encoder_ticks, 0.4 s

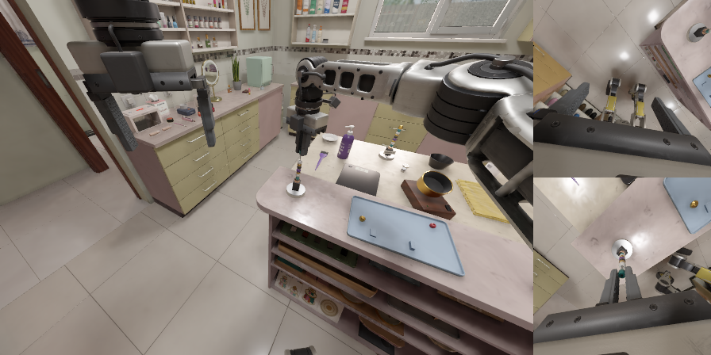R joints 103 19 -106 53 -74 89 -87, 587 -169 911, 0 0 -100, -87 -48 0, 12. L joints 128 32 -98 98 -57 98 -114, 389 110 1065, 0 0 -100, 0 -100 0, 110. Torso joints 310. Base. Camera 125 -9 1194, 77 -8 -64, -11 -99 0
3218,2268,844,2649,1210,3055,1054,12,3501,2413,937,3165,1403,3164,756,110,310,0,0,2048

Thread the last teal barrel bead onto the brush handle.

3196,2272,840,2661,1201,3029,1060,9,3501,2413,937,3166,1403,3164,756,110,311,0,0,2048
